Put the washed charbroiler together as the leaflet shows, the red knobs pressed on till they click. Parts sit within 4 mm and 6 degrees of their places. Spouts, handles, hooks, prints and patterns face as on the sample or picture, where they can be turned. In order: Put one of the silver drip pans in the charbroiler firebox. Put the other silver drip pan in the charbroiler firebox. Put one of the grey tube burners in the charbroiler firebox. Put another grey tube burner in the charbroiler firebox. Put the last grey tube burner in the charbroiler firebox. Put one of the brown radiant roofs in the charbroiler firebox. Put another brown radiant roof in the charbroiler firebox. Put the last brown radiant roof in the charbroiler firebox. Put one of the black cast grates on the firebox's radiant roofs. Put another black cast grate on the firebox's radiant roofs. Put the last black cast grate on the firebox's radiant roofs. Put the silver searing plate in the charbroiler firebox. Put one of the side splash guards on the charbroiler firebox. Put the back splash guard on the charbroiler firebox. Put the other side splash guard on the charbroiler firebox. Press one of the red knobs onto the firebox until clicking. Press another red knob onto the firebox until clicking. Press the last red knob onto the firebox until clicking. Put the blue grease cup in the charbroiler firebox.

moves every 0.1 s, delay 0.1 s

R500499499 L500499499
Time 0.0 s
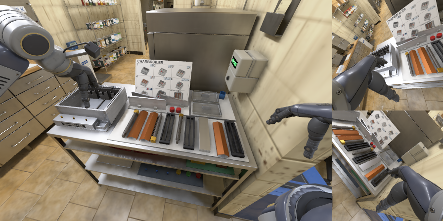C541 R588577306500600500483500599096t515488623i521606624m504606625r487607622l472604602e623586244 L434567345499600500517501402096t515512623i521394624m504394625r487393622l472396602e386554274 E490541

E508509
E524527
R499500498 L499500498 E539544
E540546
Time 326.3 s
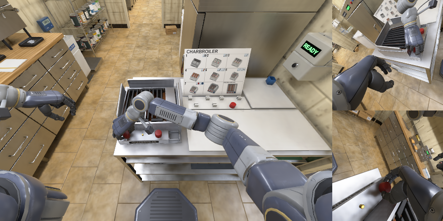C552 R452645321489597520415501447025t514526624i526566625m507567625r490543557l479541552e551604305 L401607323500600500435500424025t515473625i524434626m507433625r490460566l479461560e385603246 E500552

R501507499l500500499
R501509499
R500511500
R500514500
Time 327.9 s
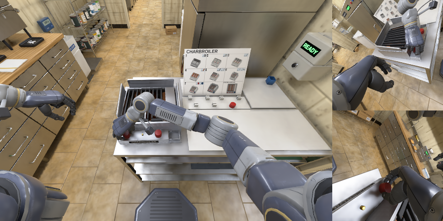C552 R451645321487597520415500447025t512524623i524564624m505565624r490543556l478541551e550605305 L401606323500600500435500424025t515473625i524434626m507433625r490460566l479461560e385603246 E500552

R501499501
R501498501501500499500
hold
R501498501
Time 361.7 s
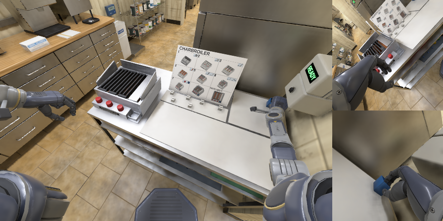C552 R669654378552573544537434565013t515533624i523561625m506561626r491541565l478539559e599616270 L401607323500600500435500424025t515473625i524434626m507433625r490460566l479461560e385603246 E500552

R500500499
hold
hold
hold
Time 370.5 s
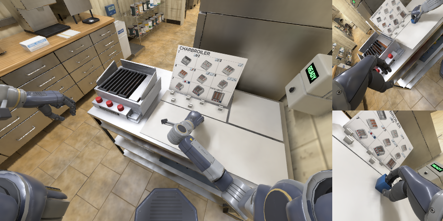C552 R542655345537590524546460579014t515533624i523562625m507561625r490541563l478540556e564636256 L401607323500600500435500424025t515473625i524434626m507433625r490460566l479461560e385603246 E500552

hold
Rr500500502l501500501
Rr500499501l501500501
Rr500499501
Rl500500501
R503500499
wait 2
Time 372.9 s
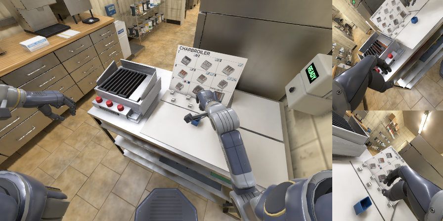C552 R543620349506590543484458590014t515533625i523561625m507561625r490540566l478539559e571636251 L401607323500600500435500424025t515473625i524434626m507433625r490460566l479461560e385603246 E500552

R503500504500474503500
R502500504499474503500e533487510
R502500504499473503500e536483514
R502503504499473503500e532482516
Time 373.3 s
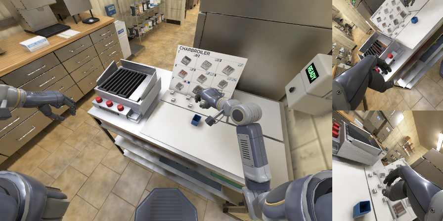C552 R543621352486590541452458577014t515533625i523561625m507561625r490540566l478539559e581632253 L401607323500600500435500424025t515473625i524434626m507433625r490460566l479461560e385603246 E500552

R502507504499474503500
R501515505499474502500
R501523505498473502500
R501530505498474502500
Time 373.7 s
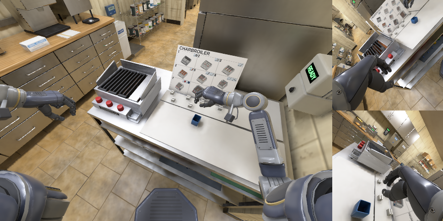C552 R543625354469590530427457553014t515533625i523561625m507561625r490540566l478539559e592625260 L401607323500600500435500424025t515473625i524434626m507433625r490460566l479461560e385603246 E500552

R501534505499475502500
R500531505499478501500
R500525503499483501500
R501516501499490501500
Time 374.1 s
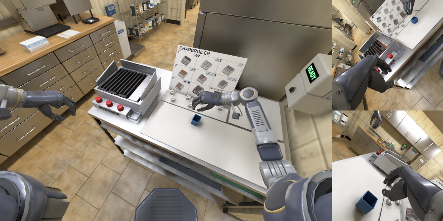C552 R543638356458590513413456524014t515533625i523561625m507561625r490540566l478539560e594619271 L401607323500600500435500424025t515473625i524434626m507433625r490460566l479461560e385603246 E500552

R501507500500495500500
R501502499
hold
hold
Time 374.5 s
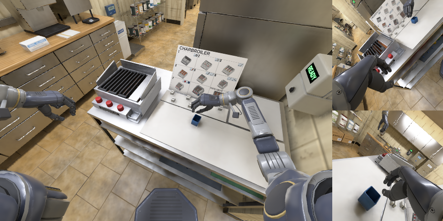C552 R543643356456590508412456515014t515533625i523561625m507561625r490540566l478539560e593617276 L401607323500600500435500424025t515473625i524434626m507433625r490460566l479461560e385603246 E500552

hold
B501503496
B503512485
B506525470
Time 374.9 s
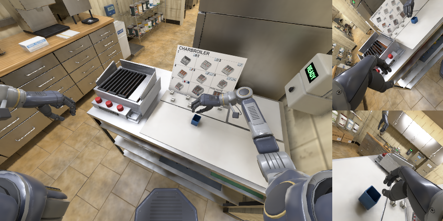C552 R542643356457590508412456516014t515533625i523561625m507561625r490540566l478539560e593617276 L401607323500600500435500424025t515473625i524434626m507433625r490460566l479461560e385603245 E500552

B510537455
B513546444
B516552436
B517556432
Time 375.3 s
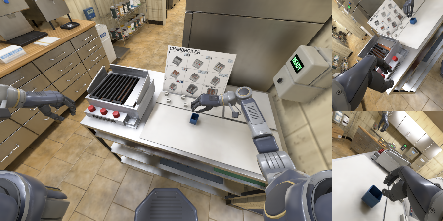C552 R542643356457590508412456516014t515533625i523561625m507561625r490540566l478539560e594617278 L400607324500600500435500424025t515473625i524434626m507433625r490460566l479461560e387603243 E500552

B517555431
B515552435
B513545443
B510537455
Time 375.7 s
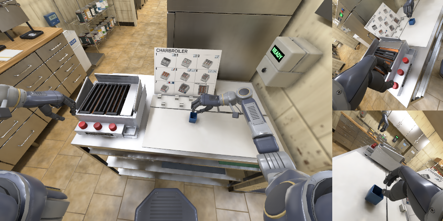C552 R543643356457590508412456516014t515533625i523561625m507561625r490540566l478539560e596617277 L401607323500600500435500424025t515473625i524434626m507433625r490460566l479461560e388603243 E500552

B507525469
B504513484
hold
hold
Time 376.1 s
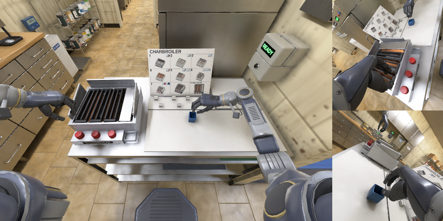C552 R544643356457590508412456516014t515533625i523561625m507561625r490540566l478539560e595617275 L402607323500600500435500424025t515473625i524434626m507433625r490460566l479461560e387603245 E500552

hold
hold
hold
hold
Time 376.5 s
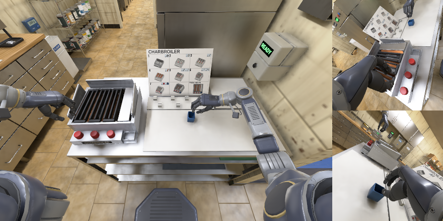C552 R542643356457590508412456516014t515533625i523561625m507561625r490540566l478539560e593617276 L401607323500600500435500424025t515473625i524434626m507433625r490460566l479461560e385603246 E500552

hold
hold
hold
hold
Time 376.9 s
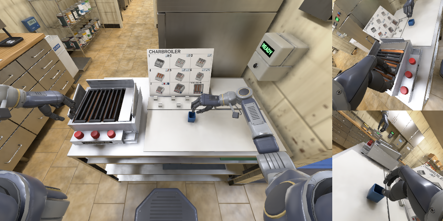C552 R543643356457590508412456516014t515533625i523561625m507561625r490540566l478539560e593617276 L401607323500600500435500424025t515473625i524434626m507433625r490460566l479461560e385603246 E500552

hold
hold
hold
hold
R502503498500499500500
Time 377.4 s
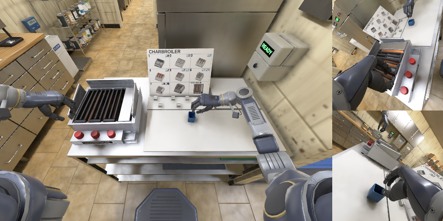C552 R543643356457590508412456516014t515533625i523561625m507561625r490540566l478539560e593617276 L401607323500600500435500424025t515473625i524434626m507433625r490460566l479461560e385603246 E500552

R502507498500498500500
R502510498499498500500
R502513498
R502516498
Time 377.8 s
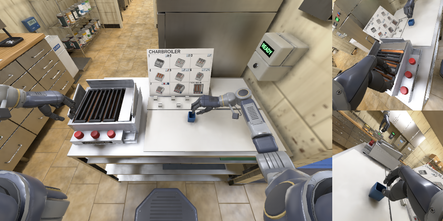C552 R543646356457590507411456514014t515533625i523561625m507561625r490540566l478539560e593617276 L401607323500600500435500424025t515473625i524434626m507433625r490460566l479461560e385603246 E500552

R501517498
R501514499
R500510499
R500505499
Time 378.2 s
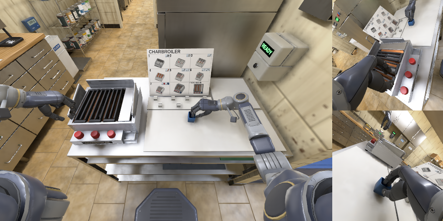C552 R544653355457590506411456514014t515533625i523561625m507561625r490540566l478539560e591618276 L401607323500600500435500424025t515473625i524434626m507433625r490460566l479461560e385603246 E500552

hold
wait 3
Rt500506500i500496500m500495500
hold
Rt500506500i500496500m500495500
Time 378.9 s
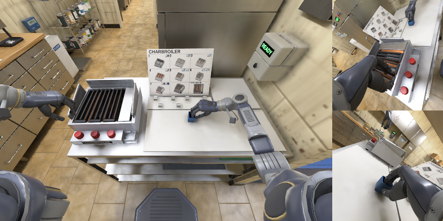C552 R544654355457590506411456514011t515534625i523560625m507560625r490540566l478539560e591619276 L401607323500600500435500424025t515473625i524434626m507433625r490460566l479461560e385603246 E500552

Rt500500499i500496500m500495500
Ri500496500m500495500
Rt500499500i500495500m499500500
Ri500495500
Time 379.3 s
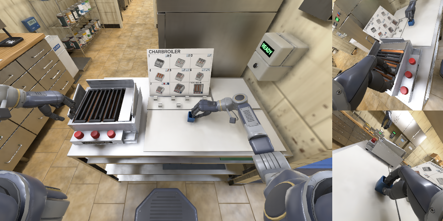C552 R544654355457590506411456514003t515537624i523555625m507554626r490540566l478539560e591619276 L401607323500600500435500424025t515473625i524434626m507433625r490460566l479461560e385603246 E500552

R501500499t500505498i500499499m499497498r500500499
Rt501511496i499497498m500493497r500500497l501500498
Rt501515495i498495497m500491497
Rt501513496m500493498r500500497l501500497
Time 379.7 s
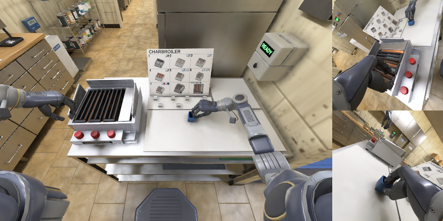C552 R544654355457590506411456514000t515538624i524553625m506553625r490540565l479539559e591619276 L401607323500600500435500424025t515473625i524434626m507433625r490460566l479461560e385603246 E500552

Rr500500497
Rm499494497r500500497l501500498
Rr500500497l500500498
Rl500500498
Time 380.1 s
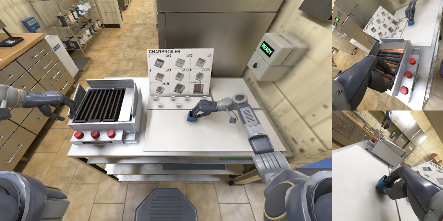C552 R544654355457590506411456514000t515539624i523553625m507552626r490540561l479540556e591619276 L401607323500600500435500424025t515473625i524434626m507433625r490460566l479461560e385603246 E500552

R499498498r500501497l500500498
R497496497500501500500
R491491495500504500500r500501498l500501498
R482482491499507500500
